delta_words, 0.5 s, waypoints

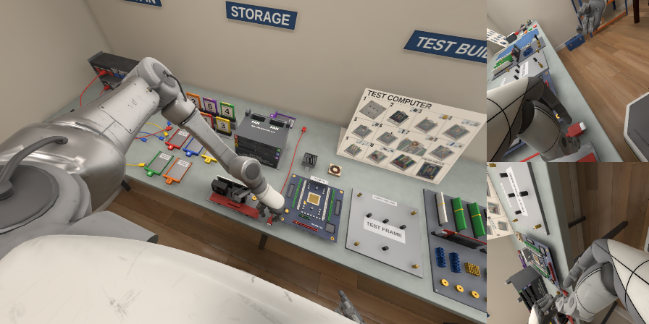R 275 666 8, -43 -32 85, 22 87 44, 9, tips 16 33 135, 16 68 135, 7 47 80, -11 44 71. L 93 721 259, -4 99 -10, -92 0 39, 12, tips 15 -30 134, 16 -70 136, 7 -47 81, -11 -44 72. Base. Head 22 55. Camera 755, 0 82 57, 100 0 0

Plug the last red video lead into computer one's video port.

R down 1 close 1t500500499i500500500m500500500r500500500 L right 8 down 19 near 7 tipaway 0 close 1t500500500i500499500m500500500r500500500
